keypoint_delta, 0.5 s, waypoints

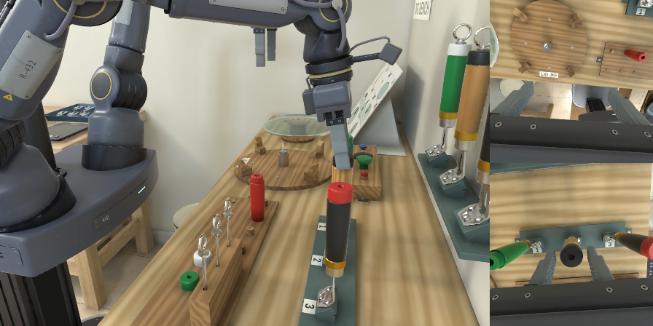R 151 213 564, 20 98 -6, -27 0 -96, 46. L 50 100 956, 0 100 0, -27 0 -96, 110. Base. Camera 421, -1 37 93, 100 3 0

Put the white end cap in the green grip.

R483468500500500501500500501 L500500500500501500500501500 B500500500
